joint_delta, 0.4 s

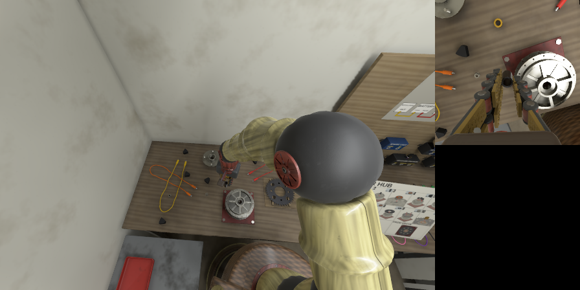R joints -40 7 33 110 0 29 40, 373 294 170, 0 1 -100, -1 -100 -1, 16. Torso joints 292. Base. Camera 43 221 971, 53 19 -82, 35 -94 0

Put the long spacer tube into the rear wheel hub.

R553426531600492452454484 T503 B500500500
